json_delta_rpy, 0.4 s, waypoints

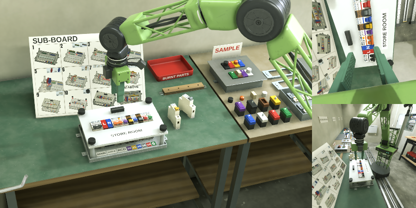R 945 160 180, -1 0 -100, -84 54 1, 41. Base. Camera 176 1213 1165, 40 -68 -61, -84 -54 5

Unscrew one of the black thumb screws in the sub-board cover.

{"arm": {"position": {"x": 92.9, "y": 34.0, "z": -5.9}, "rotation": {"roll": -0.1, "pitch": -0.3, "yaw": -19.9}, "grip": 0.33}}
